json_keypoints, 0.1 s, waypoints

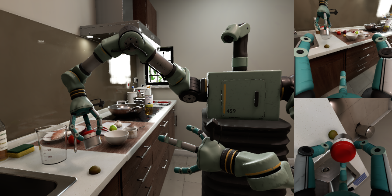R 343 -577 1003, 22 39 -90, 84 40 37, 55, tips 0 -36 146, 32 18 146, -28 17 146. L 375 -242 998, -50 -87 0, -75 43 51, 142, tips 0 82 146, 71 -41 146, -71 -41 147. Camera 949 -178 1216, -96 -27 -11, -27 96 -2
{"right": {"points": [317.4, -623.5, 1110.4, 312.3, -592.1, 988.8, 374.7, -562.2, 1016.8], "thumb": [0.0, -36.2, 146.1], "index": [32.0, 18.0, 146.3], "middle": [-28.2, 17.2, 146.3]}, "left": {"points": [435.3, -137.8, 998.8, 314.7, -206.9, 1039.3, 436.0, -276.6, 957.4], "thumb": [0.0, 81.9, 146.1], "index": [70.8, -40.8, 146.4], "middle": [-71.1, -41.0, 146.6]}}

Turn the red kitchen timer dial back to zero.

{"right": {"points": [366.3, -626.7, 1070.3, 341.3, -638.1, 949.6, 394.9, -609.3, 951.1], "thumb": [-1.0, -11.0, 137.0], "index": [0.5, -1.5, 130.3], "middle": [-1.0, 0.9, 133.2]}, "left": {"points": [435.3, -138.5, 998.9, 314.6, -207.8, 1038.3, 436.2, -277.3, 958.1], "thumb": [0.0, 82.8, 146.3], "index": [70.8, -40.7, 146.5], "middle": [-69.8, -40.1, 146.1]}}
